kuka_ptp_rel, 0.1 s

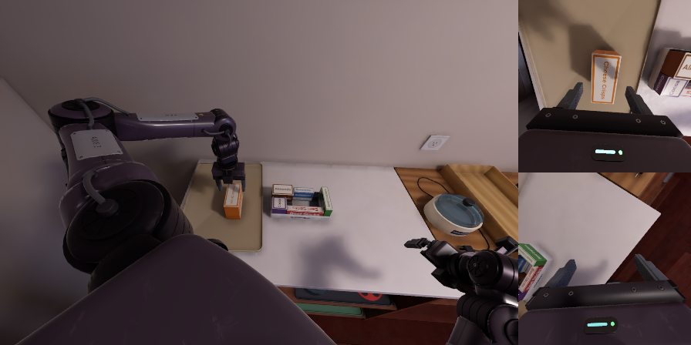R joints 10 -7 -4 108 -16 -92 26, 556 -126 198, 43 12 -90, -7 -98 -17, 110. L joints 93 93 -111 107 -73 -6 -32, 344 472 147, 0 0 -100, 71 -70 0, 79. Torso joints 844. Base. Head 47 47. Camera 109 61 735, 46 50 -74, 73 -68 0

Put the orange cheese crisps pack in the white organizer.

L: PTP_REL {A1 -0.49, A2 -0.08, A3 -0.33, A4 -0.23, A5 0.83, A6 -0.12, A7 -0.21}
